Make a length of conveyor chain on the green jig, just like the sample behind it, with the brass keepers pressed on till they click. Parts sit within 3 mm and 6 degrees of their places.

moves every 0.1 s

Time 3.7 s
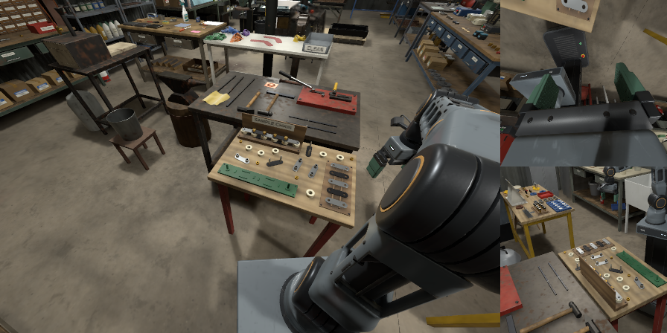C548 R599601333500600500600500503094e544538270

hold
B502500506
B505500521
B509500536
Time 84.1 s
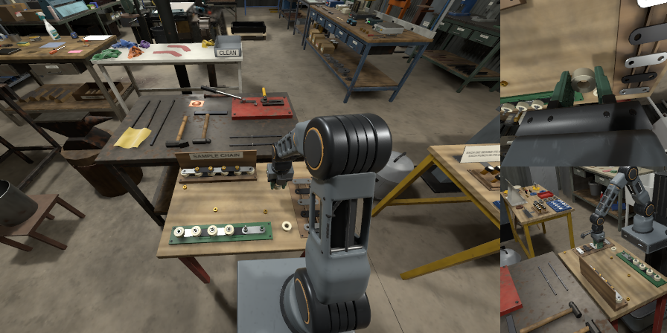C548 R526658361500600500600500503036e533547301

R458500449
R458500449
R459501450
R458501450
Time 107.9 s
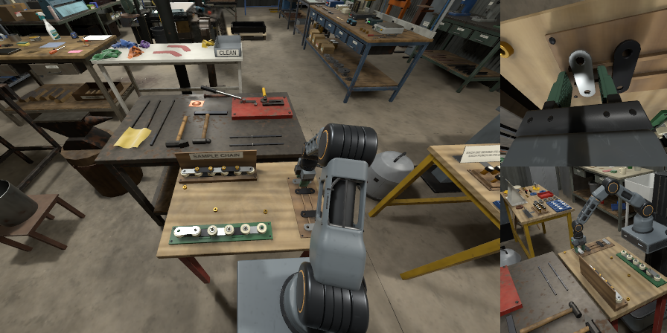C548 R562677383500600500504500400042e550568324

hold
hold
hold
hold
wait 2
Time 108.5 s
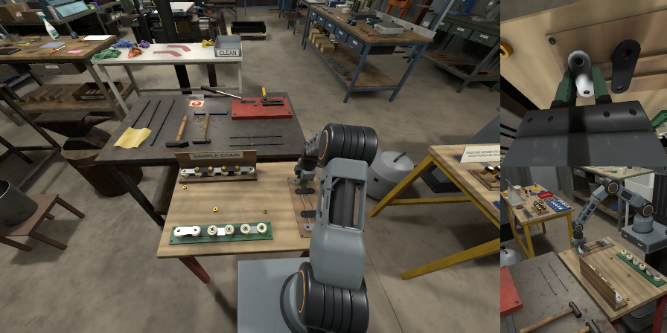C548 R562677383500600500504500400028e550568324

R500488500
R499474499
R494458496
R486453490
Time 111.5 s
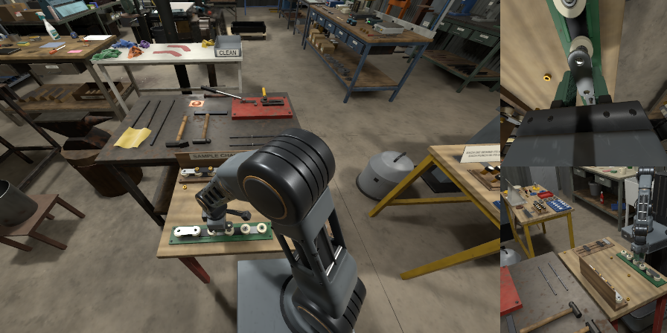C548 R470664322501600500503500400028e510547288

R497510500
R500511500
R500512500
R500512500
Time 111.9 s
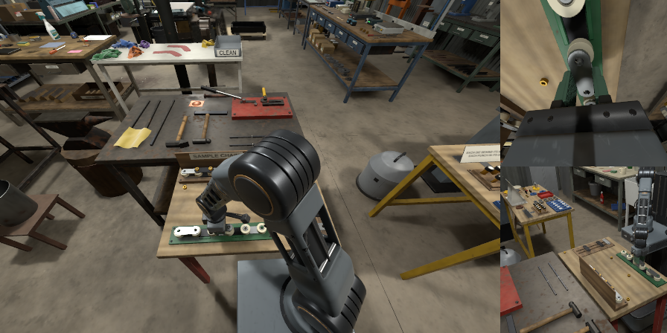C548 R470669322501600500503500400028e506549290

R500510500
hold
R500501500
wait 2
R500501500500500500514
R500501500500500500511
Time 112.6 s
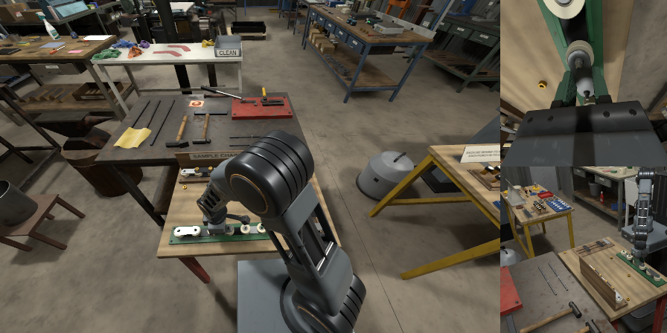C548 R470671323500600500503500400028e505550291

hold
hold
hold
hold
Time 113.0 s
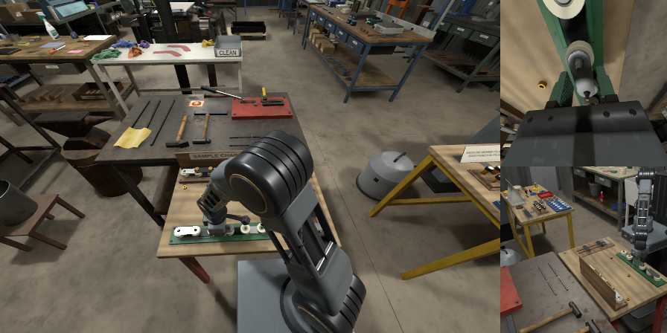C548 R470671322500600500503500400039e505551292

R501494500
R500483500
R510476502500500500505
R529476504
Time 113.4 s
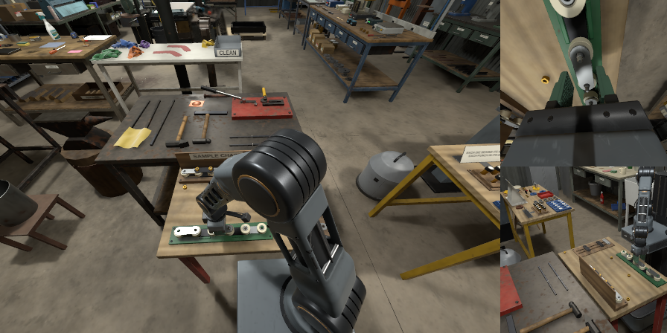C548 R472665323500600500503500400039e509547289

R546483506
R556492508
R561499509
R562500509
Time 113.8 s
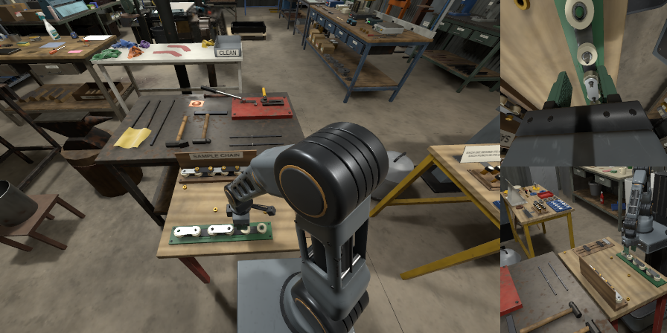C548 R494661326500600500503500400044e522542285

R562500509
R562500509
R562501508
R562500507
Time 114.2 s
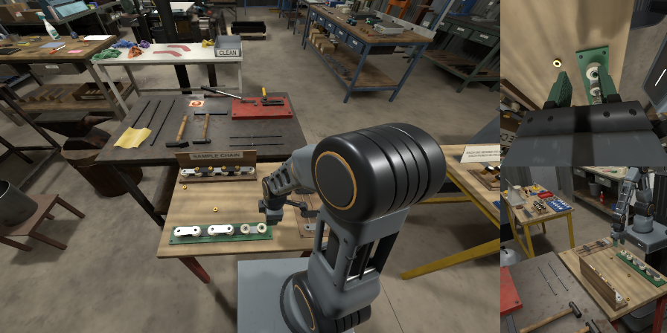C548 R521661329499600500503500400044e533540284

R563500504
R562500499
R562501494
R561501491
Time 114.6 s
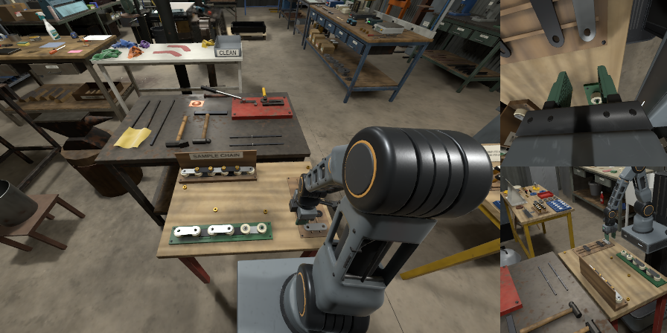C548 R548661329499600500503500400044e541540283

R550505492
R533511495
R516513498
hold
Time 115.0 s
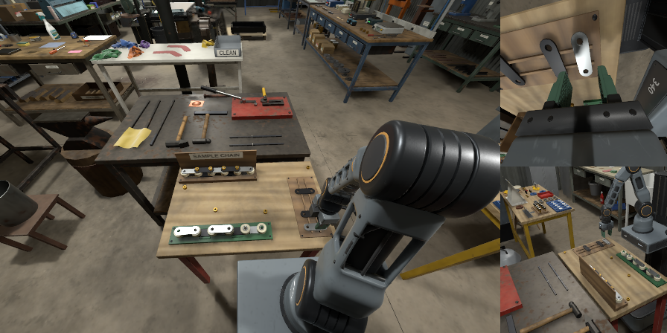C548 R563664326500600500503500400044e547541286

R501502500500500500500
hold
R501500500
hold
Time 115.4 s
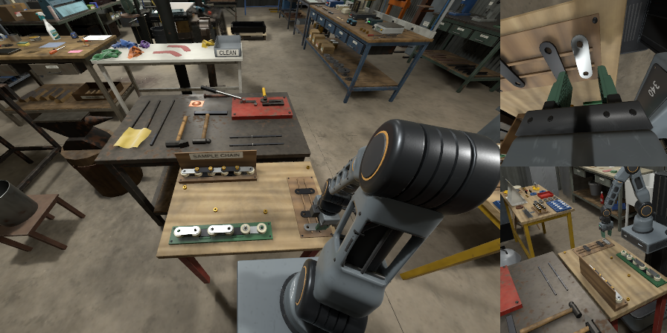C548 R564665326500600500503500400044e548541287

hold
hold
R501507500
R501515500
R501523501
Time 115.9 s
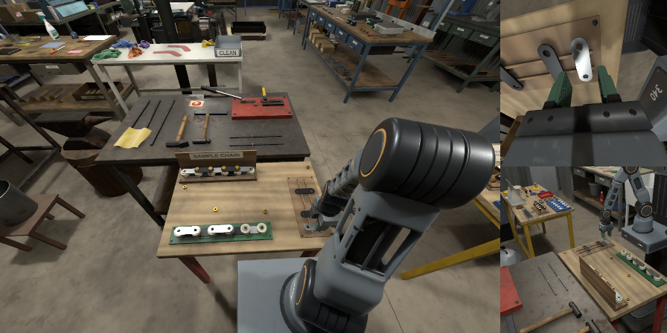C548 R564668326500600500503500400044e549543290

R502527501
R501521500
R500512499
R500505499
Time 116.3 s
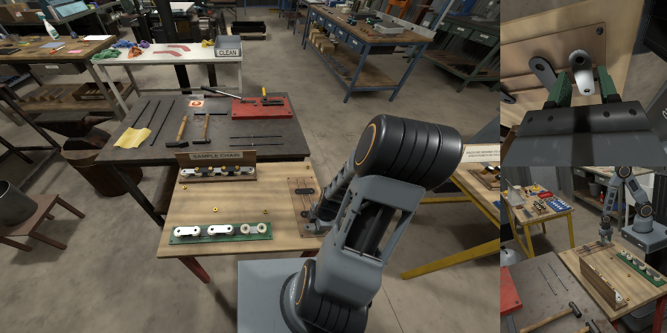C548 R565677326500600500503500400044e553548299

hold
hold
R500500500500499500473
hold
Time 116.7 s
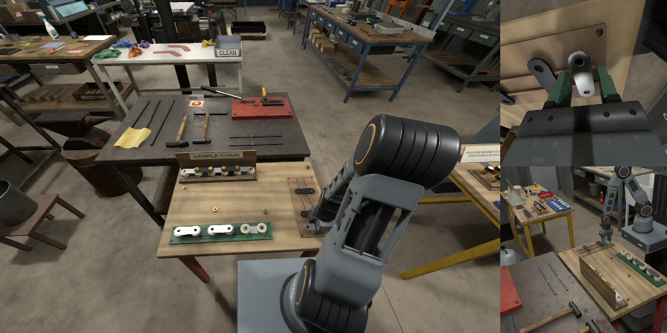C548 R565677326500600500504500400044e553548299

R500500500500500500500
hold
hold
hold
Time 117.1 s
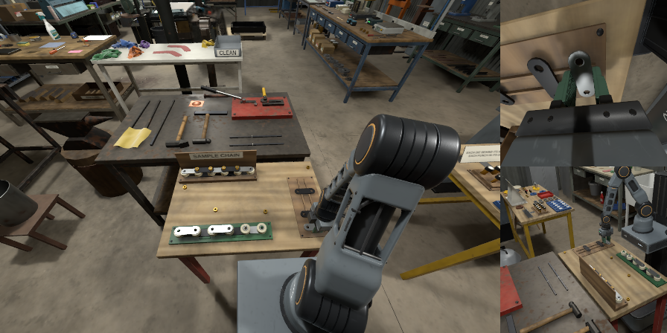C548 R565677326500600500504500400029e553548299

hold
hold
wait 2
R500489500
R499476500
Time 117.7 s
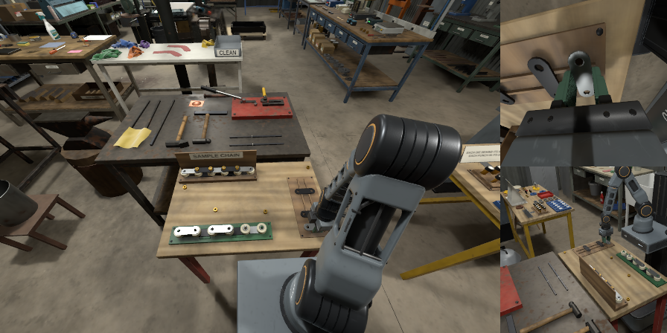C548 R565676326500600500504500400028e552547297

R495461501
R487454502
R468466505
R449485507
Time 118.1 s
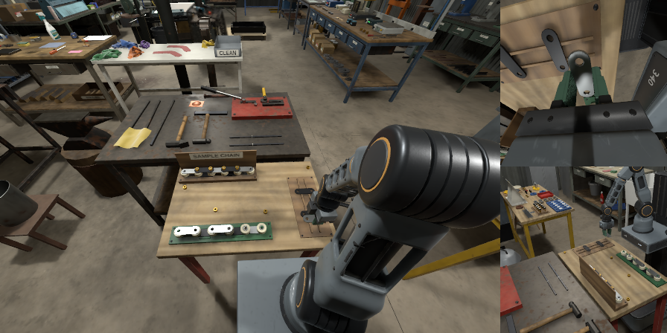C548 R558659327500600500504500400028e544539281

R439496508
R437499505
R437500498
R437501492
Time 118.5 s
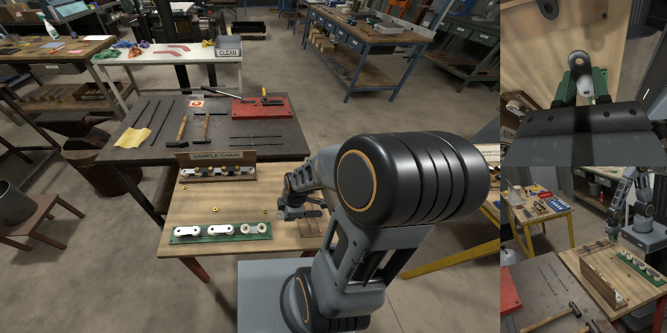C548 R531658329501600500504500400028e536539280

R439501487
R443502486
R459508489
R476513494
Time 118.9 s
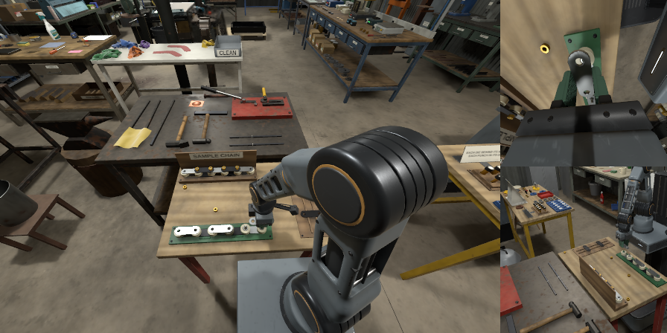C548 R508659324501600500504500400028e529540281

R490510498
hold
hold
R500500500
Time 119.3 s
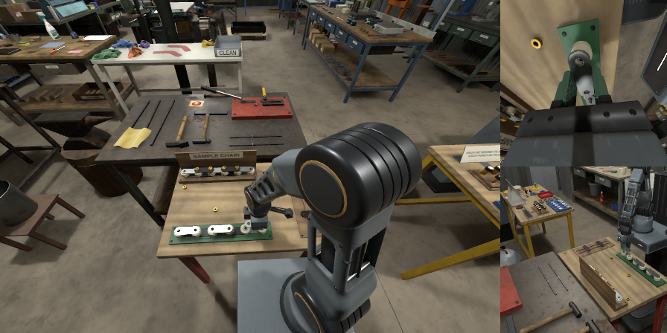C548 R505662324500600500504500400028e527541283

hold
hold
hold
R494503500
R490506500500501500500
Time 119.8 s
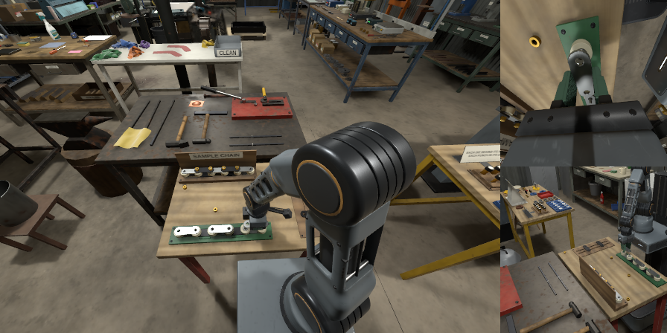C548 R503663324500600500504500400028e526541284

R492508500
R497509500
R500511500
R500512500
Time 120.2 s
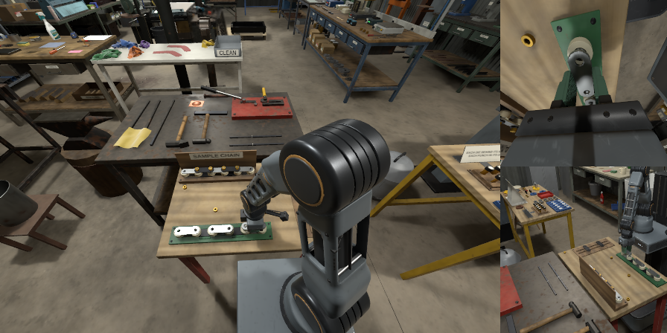C548 R502668324500600500503500400028e523543288

R500512500
R500510500
R500505500
hold
hold
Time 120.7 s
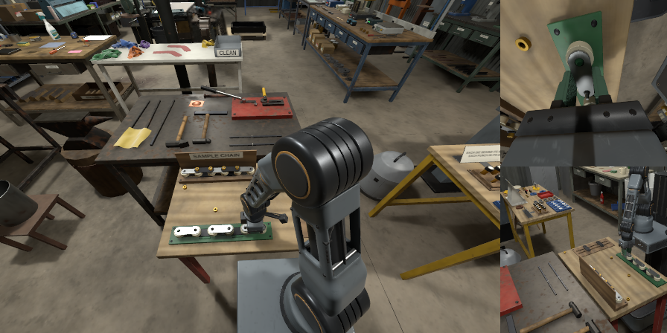C548 R502671324500600500503500400028e521545292

R500501500500500500514
R500501500500500500511
hold
hold
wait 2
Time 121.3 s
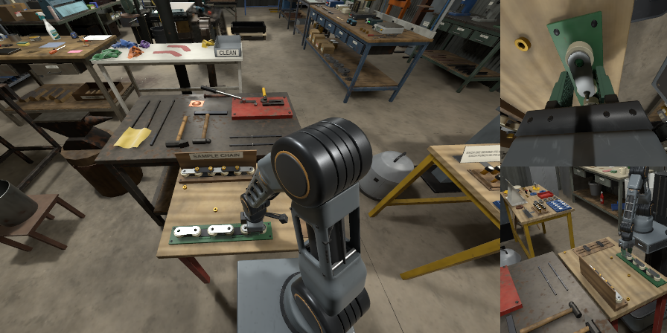C548 R502671324500600500503500400039e521545292

R500494500
R500485500
R509478502500500500505
R525476507
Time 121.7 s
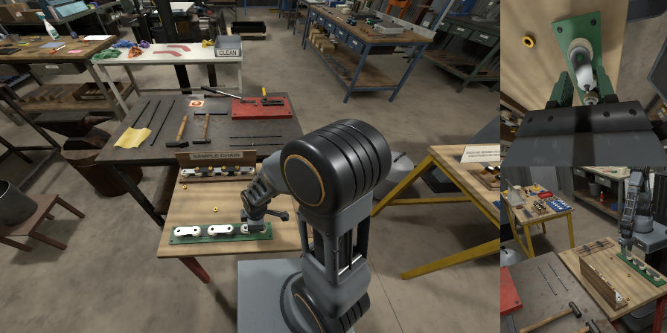C548 R504666324500600500503500400039e524542287

R541482512
R551492514
R556498516
R557500516
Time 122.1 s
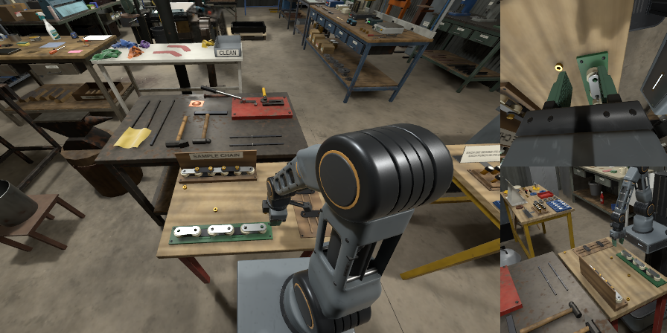C548 R524661330499600500503500400044e534540284

R557501516
R558501517500499499500
R558501517
R556501516
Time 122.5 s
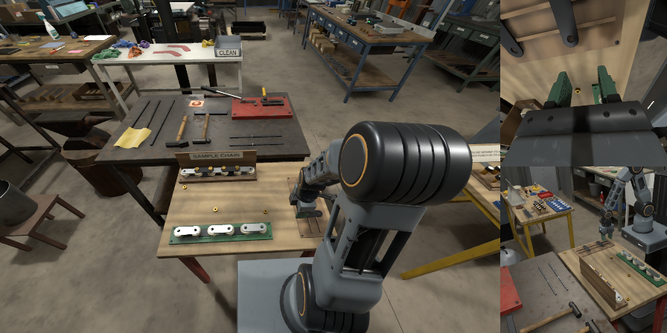C548 R549661336499600500504500400044e542541288

R547505513
R529512508
R513513504
hold
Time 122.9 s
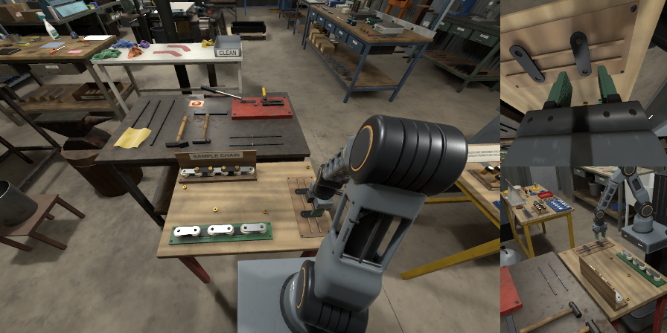C548 R563664340499600500504500400044e548545294

hold
R500500500
hold
hold
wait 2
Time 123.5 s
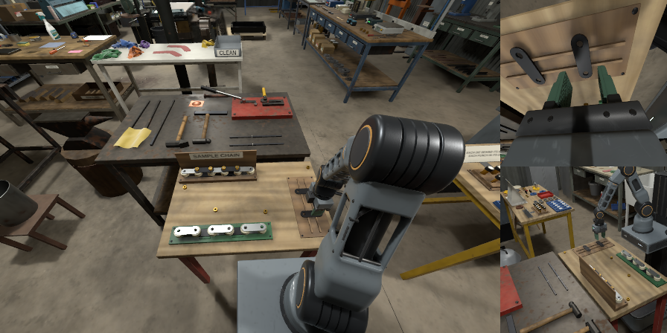C548 R563665340500600500504500400044e548545295

R501507500
R502515500
R502523501
R501527501
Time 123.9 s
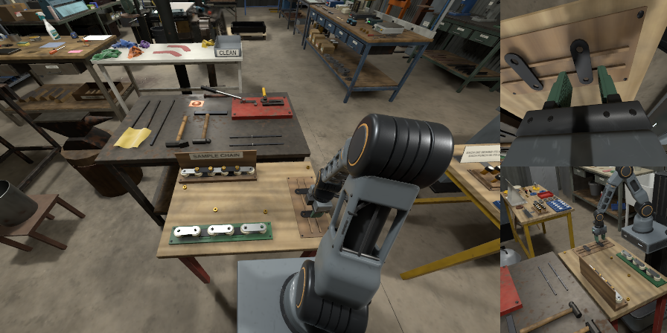C548 R564671340500600500504500400044e550548300

R501522500
R501512500
R500505500
hold
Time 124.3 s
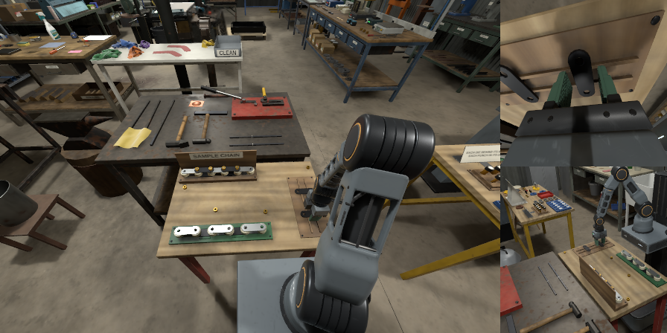C548 R564677340500600500504500400044e552551305

hold
R500500500500500500473
hold
R500500500
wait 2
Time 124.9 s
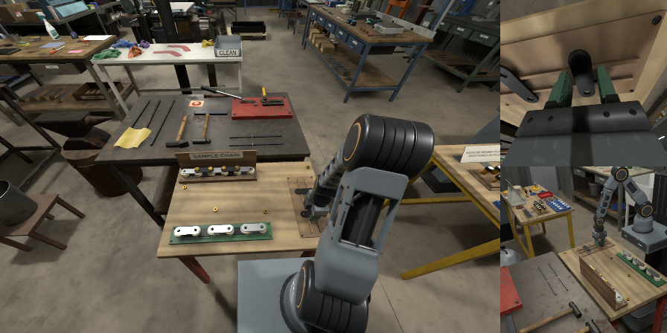C548 R564677341500600500504500400037e552551305

hold
hold
hold
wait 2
R500487500
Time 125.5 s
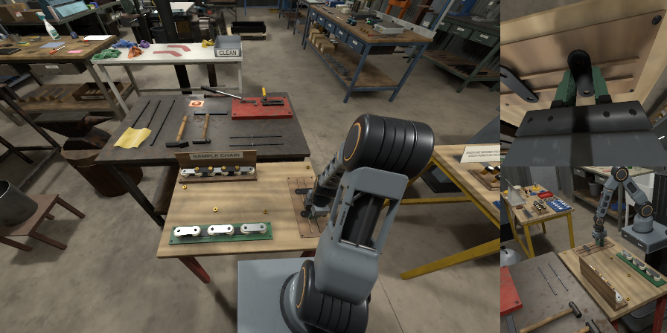C548 R564677340500600500504500400028e552551305

R499473500
R493460498
R483455497
R463467493
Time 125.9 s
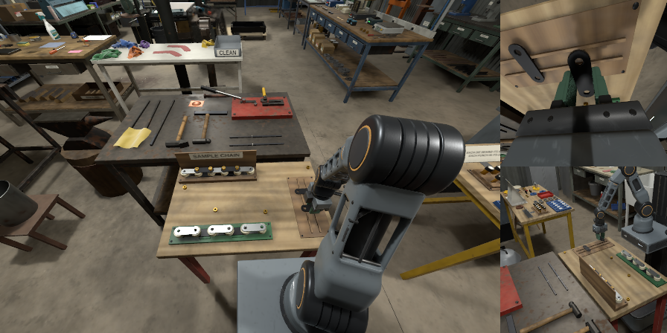C548 R560662340500600500504500400028e546543292

R445487489
R437498488
R435500488
R435500488
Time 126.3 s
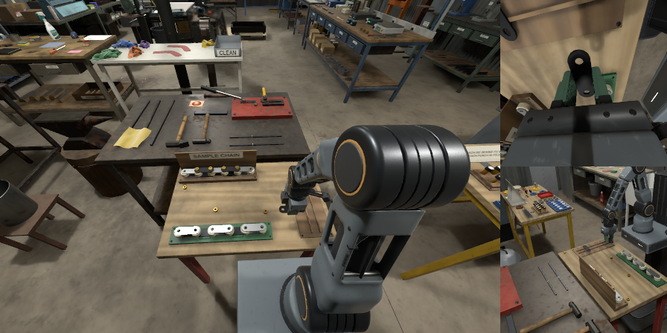C548 R535658336501600500504500400028e537540285

R435501488
R435501487
R435500487
R435500488
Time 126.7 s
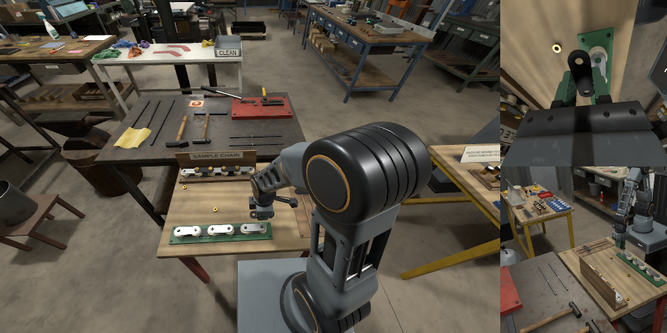C548 R506658330501600500504500400028e528541284

R435501488
R435501488
R435500488500500500500
R434500488
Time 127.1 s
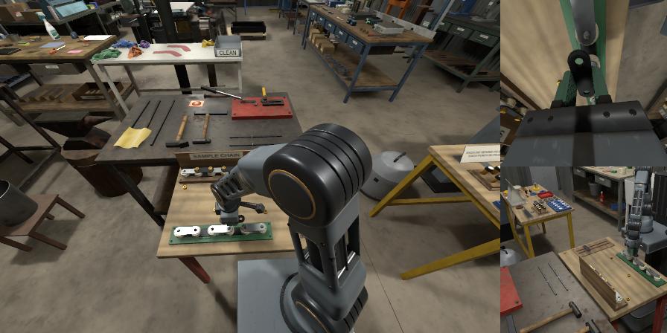C548 R478658326501600500504500400028e516544286

R437502489
R455509492
R474514495
R488511498
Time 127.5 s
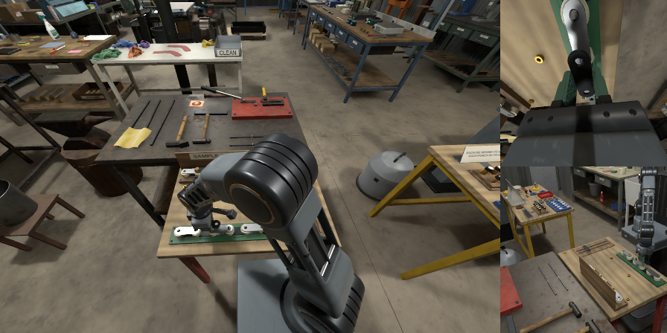C548 R459662322501600500504500400028e504549287

hold
hold
hold
hold
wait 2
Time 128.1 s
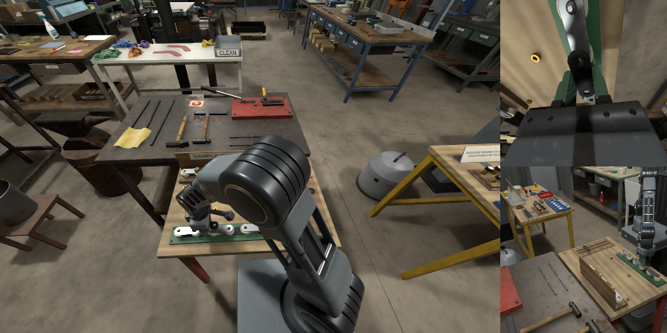C548 R458663322500600500504500400028e503550288

R494502499
R489505498500501500500
R492508499
R498509500
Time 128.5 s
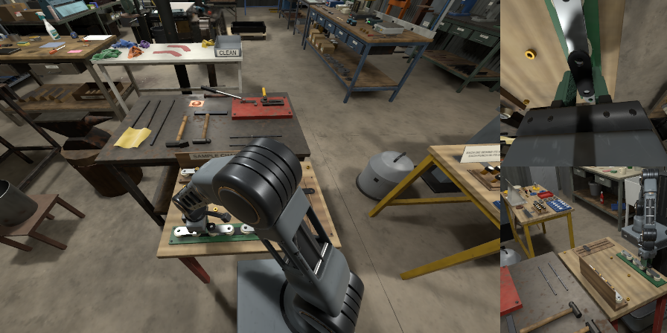C548 R455665322501600500503500400028e501552289

R500509500
R500510500
R500510500
R501508500
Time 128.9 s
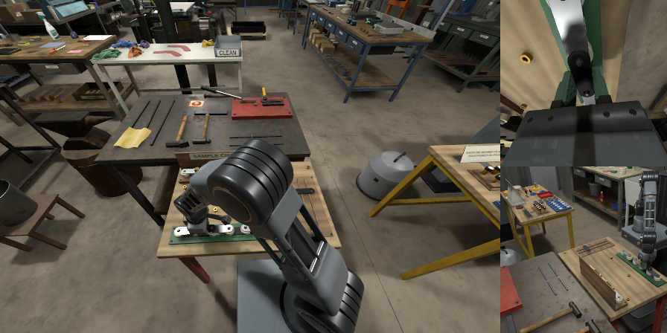C548 R454669322500600500503500400028e498554290

hold
R501501500
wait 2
R501501500500500499514
R500501500500500499511
hold
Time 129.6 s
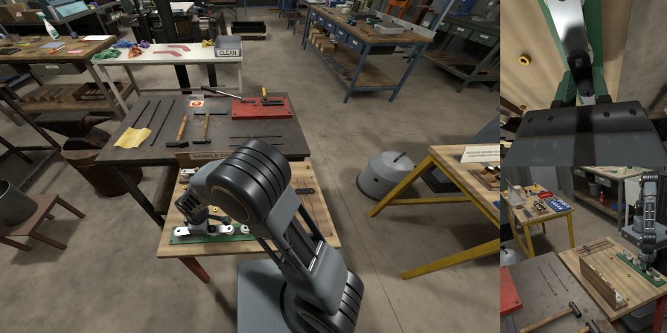C548 R454670322500600500503500400028e498554291

hold
R500501500
hold
R501493500
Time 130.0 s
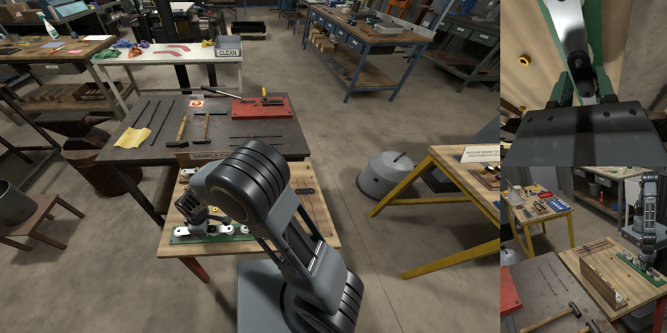C548 R454670322501600500503500400039e498555291

R501481500
R513476506500500500505
R534480515
R551488523
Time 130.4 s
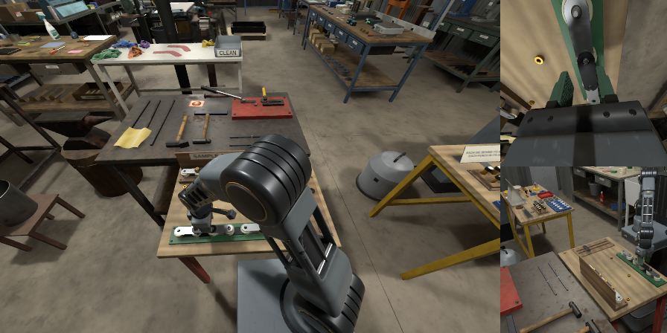C548 R462662325500600500503500400039e506549289

R557495526
R559499526
R560501526
R560501527500499500500
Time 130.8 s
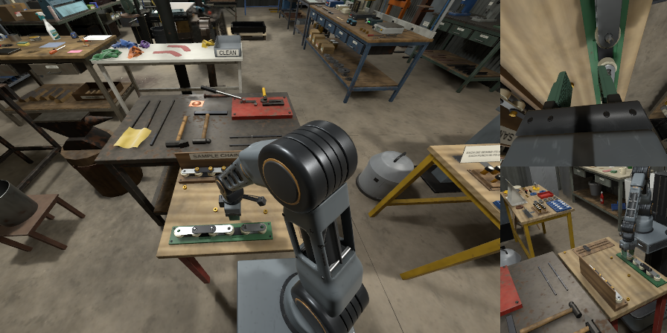C548 R487661336500600500503500400044e518545291

R560500527
R561500528
R561500527
R559501527
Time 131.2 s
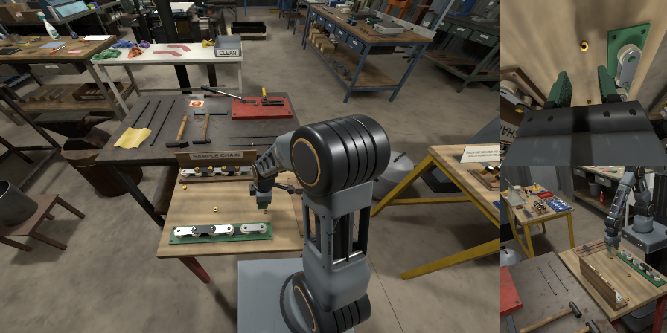C548 R514661347499600500504500400044e528545296

R559500528
R560500528
R560501528
R561501529
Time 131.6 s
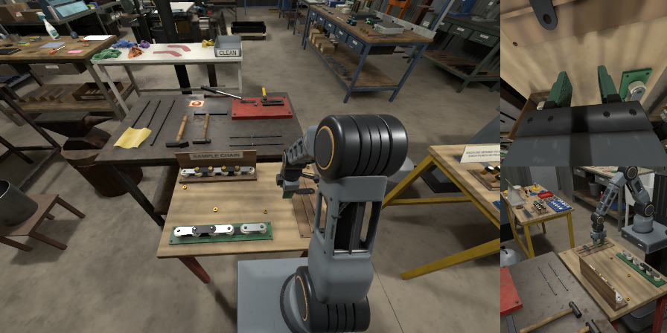C548 R540661359500600500504500400044e539548302

R560500528
R550504523
R533512515
R517514508
